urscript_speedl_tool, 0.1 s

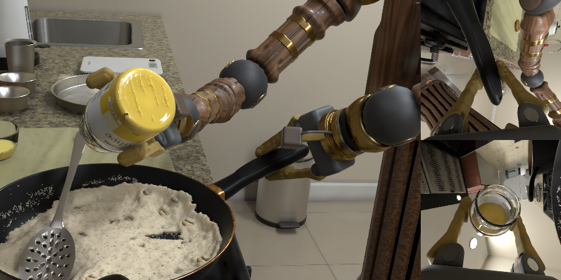R -85 206 588, -25 -31 -92, 44 81 -40, 73. L 112 328 780, -59 57 57, -43 -82 38, 19. Camera 415, 2 36 93, 100 -7 0

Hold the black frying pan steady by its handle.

speedl(in_tool([0.000, -0.001, 0.000, -0.07, -0.01, 0.34]), a=5) # right
rq_move(93) # right
speedl(in_tool([0.000, 0.000, 0.000, 0.00, 0.00, 0.00]), a=5) # left
rq_move(255) # left
